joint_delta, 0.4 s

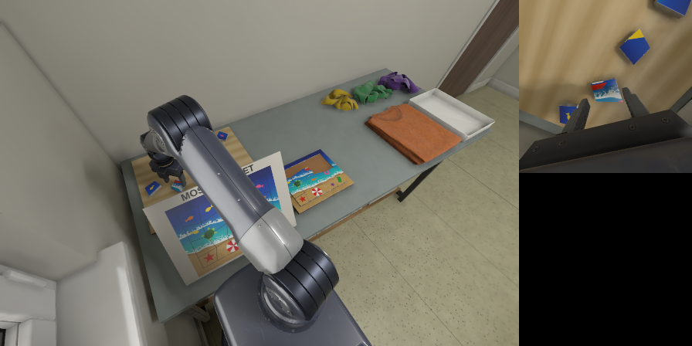R joints -16 67 58 0 54 58, 621 160 852, 1 0 -100, -68 -73 -1, 63. Torso joints 572. Base. Head -29 53. Camera 7 118 1590, 53 -29 -80, -48 -88 0

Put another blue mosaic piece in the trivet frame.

R502499502500499497500 B500500500
